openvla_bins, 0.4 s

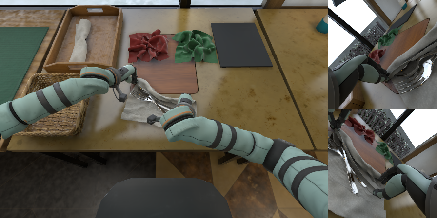R 66 0 569, 6 32 95, 34 -90 28, 25, tips 13 21 105, 18 58 105, 4 58 105. L -118 -114 644, 13 25 96, -48 86 -16, 0, tips 12 -34 105, 20 -39 104, 3 -39 106. Base. Head 0 52. Camera 543, 0 -46 -89

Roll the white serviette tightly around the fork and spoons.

128 128 128 128 128 128 79 128 128 128 128 128 128 128 128 128 128 127 126 127 127 128 0 128 128 128 128 128 128 128 128 128 128 128 128 128 128
